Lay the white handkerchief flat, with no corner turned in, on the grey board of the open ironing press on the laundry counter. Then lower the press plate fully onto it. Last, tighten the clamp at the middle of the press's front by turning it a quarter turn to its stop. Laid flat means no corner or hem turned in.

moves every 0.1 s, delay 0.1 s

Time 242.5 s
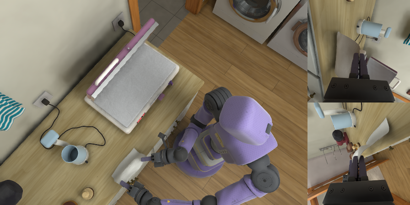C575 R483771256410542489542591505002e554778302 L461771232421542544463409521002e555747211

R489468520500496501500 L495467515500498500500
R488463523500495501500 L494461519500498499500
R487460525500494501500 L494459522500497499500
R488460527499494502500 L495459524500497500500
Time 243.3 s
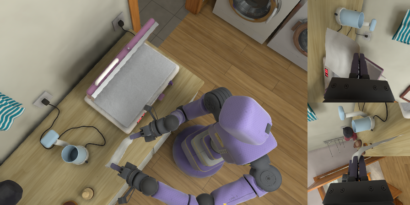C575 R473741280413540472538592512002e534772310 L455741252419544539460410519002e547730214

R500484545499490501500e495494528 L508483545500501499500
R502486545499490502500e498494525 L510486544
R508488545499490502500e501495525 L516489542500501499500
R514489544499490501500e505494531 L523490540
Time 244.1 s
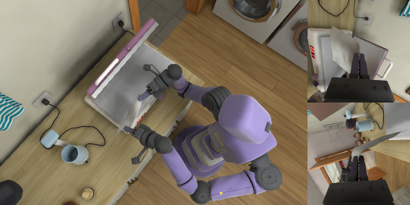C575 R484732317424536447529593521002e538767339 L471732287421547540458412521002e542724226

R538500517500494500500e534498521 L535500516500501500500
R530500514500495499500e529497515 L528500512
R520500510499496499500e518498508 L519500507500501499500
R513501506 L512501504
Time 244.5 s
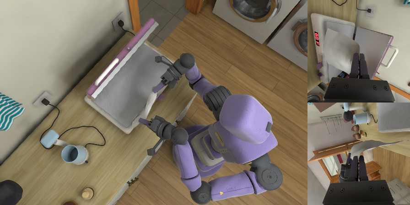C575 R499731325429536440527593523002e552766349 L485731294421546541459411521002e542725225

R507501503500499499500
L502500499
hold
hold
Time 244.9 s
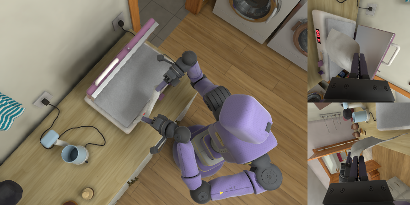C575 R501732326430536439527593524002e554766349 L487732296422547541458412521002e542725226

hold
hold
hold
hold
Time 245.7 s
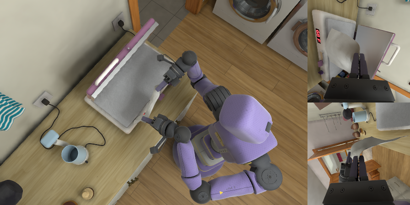C575 R501732326430536439527593524002e554766349 L487732296422547541458412521002e542725226

hold
hold
hold
hold
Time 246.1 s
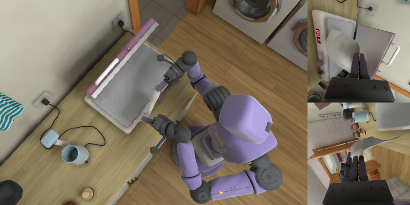C575 R501732326430536439527593524002e554766349 L487732296422547541458412521002e542725226

hold
hold
hold
R498501501499502500500 L497501499501501501500
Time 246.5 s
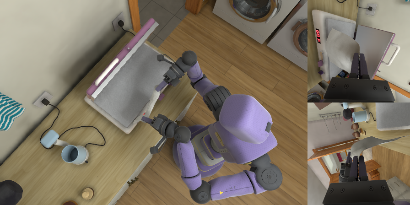C575 R501732326430536439527593524002e554766349 L487732296422547541458412521002e542725226

R479504508498508502500 L479504507503503505500
R460507516496515505500 L460507515505505509500
R451508521496518505500 L451508519506505510500
R455511520497519504500 L455511518506504510500
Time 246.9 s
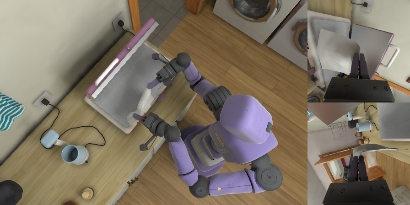C575 R489733331420530448525595517002e553768347 L474734301421538547467407519002e542728230

R474527512499515501500 L474527509
R494544503501510498500 L495543500500500501500
R509551496503502494500 L510549493497499495500e505521501
R518549492504494490500 L519548490494498490500e504515495
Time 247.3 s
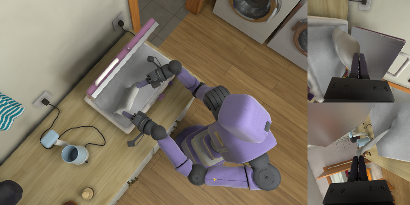C575 R479747335412530463527595512002e556773340 L465748305420532550472405517002e542735240

R525545490505490488500 L526545488492497487500e505514490
R531541488506487488500 L531540487492497487500e506514487
R533536485506485489500 L534536486493496488500e507514486
R532531484506485491500 L534532487494496490500
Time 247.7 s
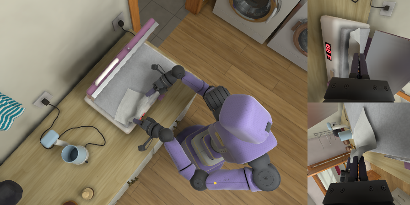C575 R490766330425546453539589525002e569775336 L476767300425550543456414524002e545742235

R526522487504487494500 L527522489496497494500
R518512491502491496500 L518512492498498496500
R510505496 L510505496
hold
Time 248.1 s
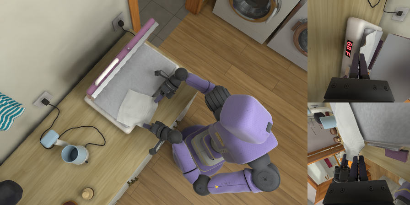C575 R500775325437554444541584536002e577773336 L486775296428559537447419526002e548748230

R502499499500499500500
Re495502499 L501499499
hold
R501499500
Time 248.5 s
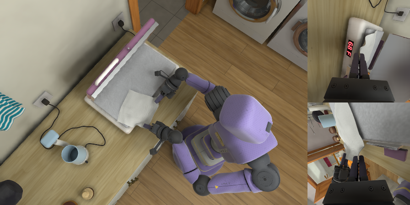C575 R500775325438554444541584536002e578774335 L486775296428559537447419526002e548748230

hold
hold
L501500499
hold
hold
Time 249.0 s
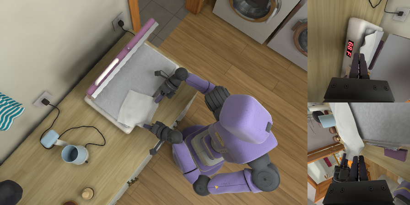C575 R500775325438554444541584536002e577774335 L486775296428559537447419526002e548748230

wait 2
R501499499501500500513
hold
R502499500500500500500
hold
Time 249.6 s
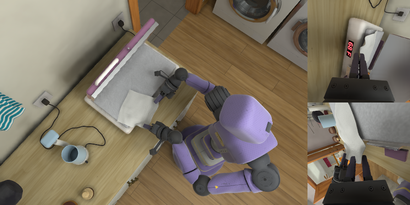C575 R500775325438555444541584537015e577774335 L486775296428559537447419526002e548748230

hold
hold
R504498502
R507497505500500500503
R511495508500500500505
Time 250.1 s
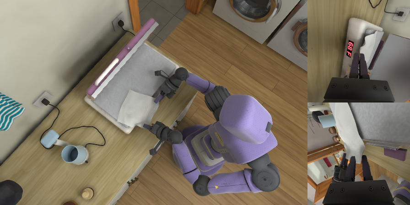C575 R501775326438555444541584536015e578774336 L486775296428559537447419526002e548748230

R514494510
R509491511500501500500
R497485510500502500500
R482485502500506500500 L501499499
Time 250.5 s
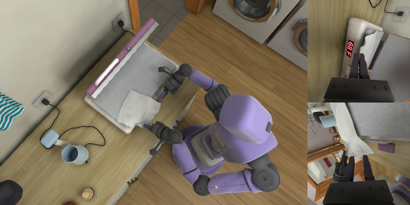C575 R505772330438555444541584536020e580772338 L486775296428559537447419526002e548748230

R469492490500512500500
R462496482500516501500e472510490
R460497479500517501500e468511485
R461497480500517501500e465509484
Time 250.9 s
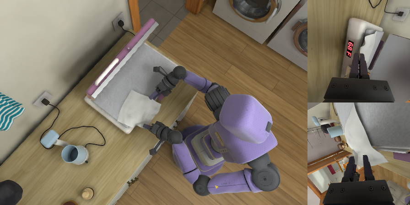C575 R492768327430555455547584529020e571774338 L486775296428559537447419526002e548748229

R461497481500517501500e464507481
R463498481500517500500e464505478
R466498482501516500500e467502477
R475501487501511501500e477501481
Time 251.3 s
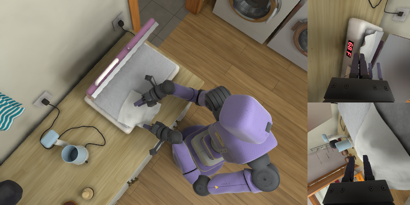C575 R474768319421555474553584516020e556777330 L486775296428559537447419526002e548748230

R489506493500505501500
R499507497
R502504499500501500500
hold
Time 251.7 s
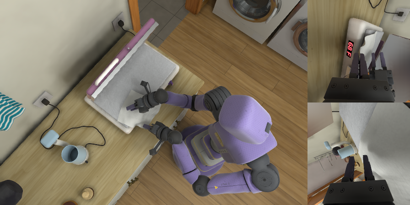C575 R467770315418555482553584511020e551777325 L486775296428559537447419526002e548748230

hold
hold
hold
R502498499
hold
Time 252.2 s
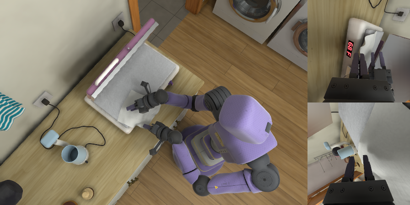C575 R467770315418555483554584511020e552778325 L486775296428559537447419526002e548748230

hold
R501499499
hold
hold
R502502501
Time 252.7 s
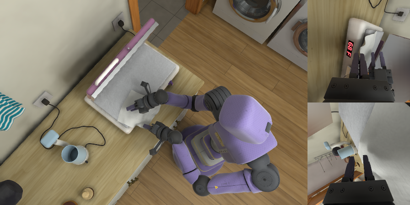C575 R467770315418555483554584511020e551778324 L486775296428559537447419526002e548748230

R502505502500501500500
R503508502500502500500
R503509502500502500500
R502508502
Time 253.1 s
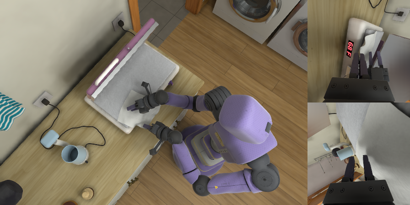C575 R468773316418555484554584510020e553778324 L486775296428559537447419526002e548748230

R501507503500502500500
R498504505500503500500 L502498501
R495502508500503500500 L502498502
R491502511500504500500 L496499505500500501500
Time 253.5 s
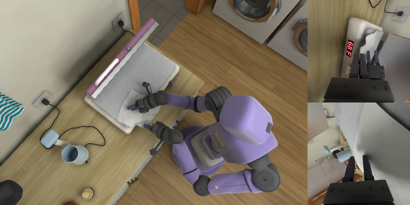C575 R467775318417554487554584508019e555778324 L486775296428559537447419526002e548748230

R489502513500505500500 L490499508501501502500
R488502514501505499500 L487499510502502503500
R488502514501505499500e487497497 L486499510502503504513
R489502514500506500500 L486499510502503504500
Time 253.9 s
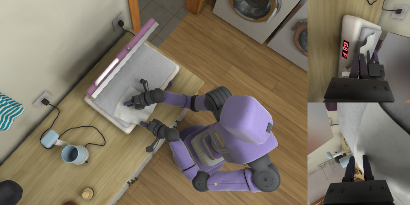C575 R462775323416554493554584505018e551777325 L481775300427556539450417526002e548748234

R489502514500506500500 L486498510502502503500
R489502514500506499500 L486498510502502503500
R489502514500505499500 L488498509502503503500
R489502514501505500500 L496498502501502502500
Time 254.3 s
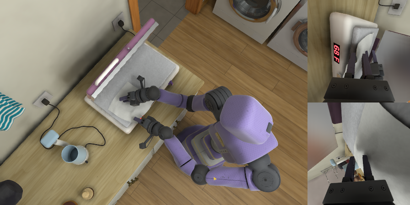C575 R456775329416554499554584500018e546776324 L474775304426551544455414525015e546746241

R489502515501506500500 L506497495500500501505
R489502514500506499500 L512495489e500501482
R489502513500506499500 L512491485500500501500
R490502512500505500500 L506482480501501502500
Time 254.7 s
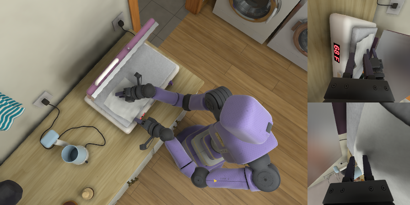C575 R451775335416554506554584496018e541774325 L476773301426550544457413525020e546746238

R493501510500504500500 L499473474501501502500
R497497506 L495467470502501502500
R500491502 L493463468502502503500
R504482498500501500500 L492461467502502504500e500473472
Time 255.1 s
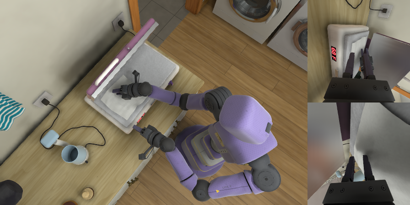C575 R448775339417555510554584493020e538773325 L475761290425547547460412524020e546742226

R508476495500502500500 L493461467502501503500
R511473493500504500500e492497492 L494461467502501503500
R513473491500504500500e491498491 L493462468502502504500
R514473491500505500500e491497493 L493464470502501503500
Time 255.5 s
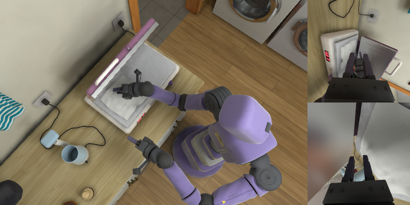C575 R451764337417555513554584491020e536772324 L471744275424542550465409522020e548731214

R514472491500505500500e489495494 L494468474502501503500
R514472491500504500500e488494494 L496478481
R513474491500504500500 L499487488501500501500
R510480494500504500500 L501494495
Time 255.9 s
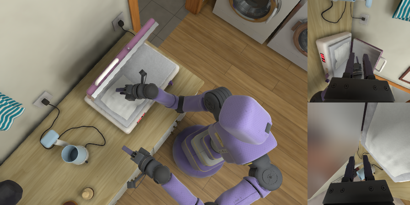C575 R457753333418555519553584487020e532770321 L468733265423538552468408521020e550722208

R507487496
R505493498500501500500
L503499500
hold
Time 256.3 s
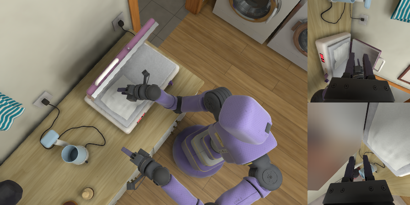C575 R459748331419555522553584485020e529768321 L468732265423538552468407520020e550721207

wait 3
L503500500
L503501500
hold
hold
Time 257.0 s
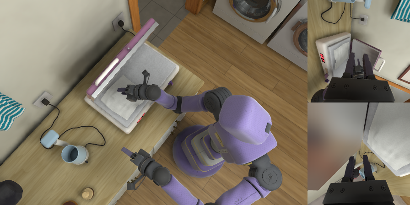C575 R459748331419555522553584485020e529768320 L468732264423538552468407520020e550721207

hold
R506504500500498500500
R512510501500494500500
R522518502500490500500
R531526504500486500500
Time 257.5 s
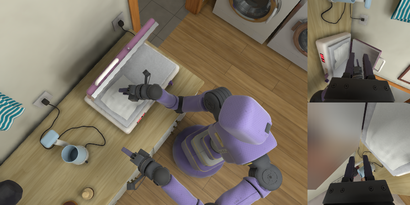C575 R461751331418555518554584487020e532770321 L468732264423538552468407520020e550721207

R537531505500483500500
R538533504500483500500e554514505
R530531503500486500500e546508500
R521527502500491500500e534503498
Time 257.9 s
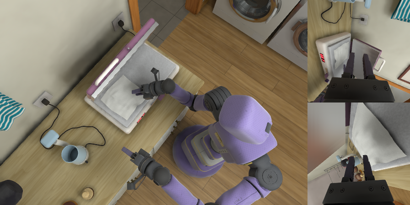C575 R476764333416555498555584500020e554778325 L468732265423538552468407520020e550721207

R511522501500496500500e521502496
R505517500e511501495
R503511500e505500496 L502499500
R503506501e503500498
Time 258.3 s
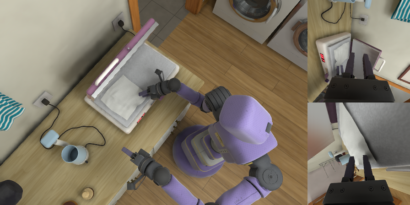C575 R481774334417554491554584505020e565779324 L468732264423538552468407520020e550722207

R505503504e502500501
R507501506e502500503
R505499505500500499500e500499503
R502496503e496499503
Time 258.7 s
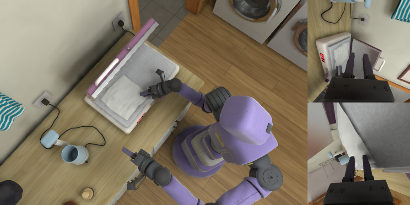C575 R483775335416554491554584505019e568779324 L468732264423538552468407520020e550722207

R500487501e489499505
R496476499500502501503
R486468497501508503500
R477463495501514504506
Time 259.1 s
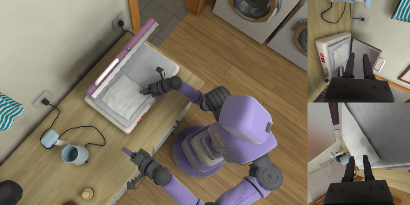C575 R482770336416554492554584504020e564778326 L468732265423538552468407520020e550721207

R474460494500517505500
R475459494501518506500e449489488
R479458494501518506500e451485486
R485456493502518506504e456481487
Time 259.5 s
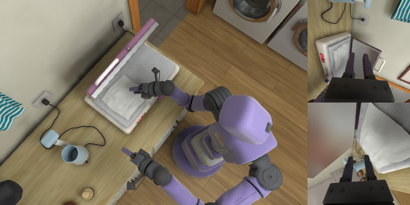C575 R470753334414549513548587493026e544776323 L468732264423538552468407520020e550722207

R491455492503518507500e461479487
R496456491503517507500
R499456491503517507500
R500454492503517507503e469472474
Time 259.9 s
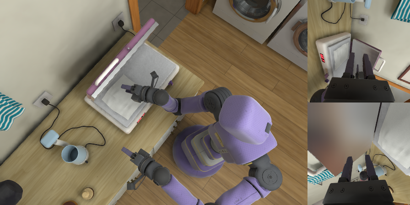C575 R465734330417540538537592484030e526767317 L468732264423538552468407520020e550721207

R498451495502513506500e471467463
R495448498502509504500e474460462
R493450503502505502500e479457469
R492455507e483460483
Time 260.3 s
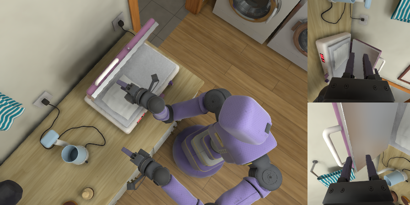C575 R463713328424532556526595481033e513752304 L468732264423538552468407520020e550721207

R493468507
R496481504
R499491501
hold
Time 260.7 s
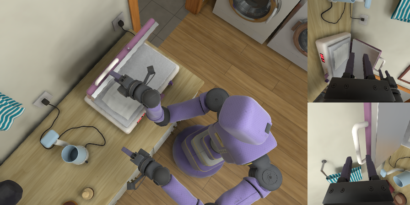C575 R460699331424531557525595481033e507738300 L468732265423538552468407520020e550721207

hold
hold
R502499500
hold
R500500501
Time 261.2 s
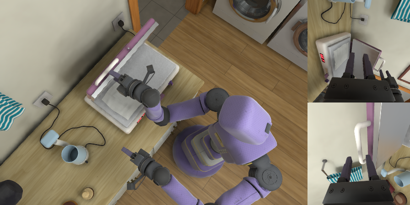C575 R460698331424531557525595481033e507737300 L468732264423538552468407520020e550721207

R497501504
R493503507
R490504509
R489505510
